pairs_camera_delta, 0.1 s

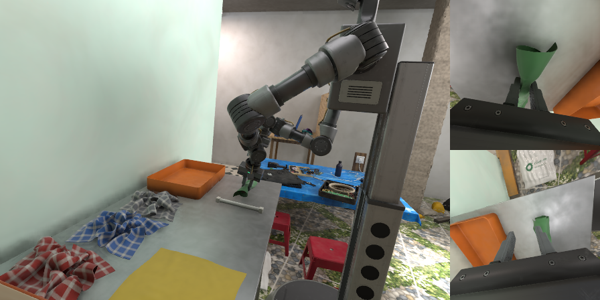R 153 31 1317, -32 90 29, 88 39 -25, 42. L 102 177 1160, -16 81 56, -90 -36 26, 20. Base. Camera 452, 8 -97 -21

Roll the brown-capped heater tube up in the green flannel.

R: position x=+0 y=+0 z=+0 rotation rx=+0.0 ry=+0.1 rz=+0.1 | L: position x=+9 y=+10 z=-2 rotation rx=+0.4 ry=-0.2 rz=+0.9 grip=-3 | base forward=+0 left=+0 turn_left=+0.0
